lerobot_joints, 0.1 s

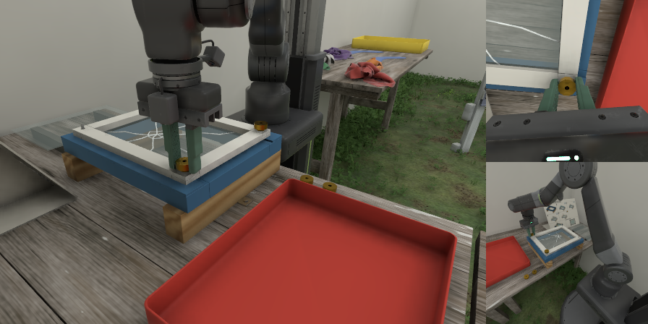R joints -25 44 67 0 69 -165, 614 184 118, 0 0 -100, -17 99 0, 25. Torso joints 413. Base. Camera 905 496 336, -73 -51 -46, -58 82 1
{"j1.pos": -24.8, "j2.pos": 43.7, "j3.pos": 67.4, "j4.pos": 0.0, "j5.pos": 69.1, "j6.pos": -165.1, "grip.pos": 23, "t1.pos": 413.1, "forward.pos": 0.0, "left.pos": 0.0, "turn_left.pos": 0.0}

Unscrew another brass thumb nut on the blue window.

{"j1.pos": -24.7, "j2.pos": 43.7, "j3.pos": 67.3, "j4.pos": 0.0, "j5.pos": 69.2, "j6.pos": -165.2, "grip.pos": 36, "t1.pos": 413.1, "forward.pos": 0.1, "left.pos": 0.1, "turn_left.pos": 0.0}
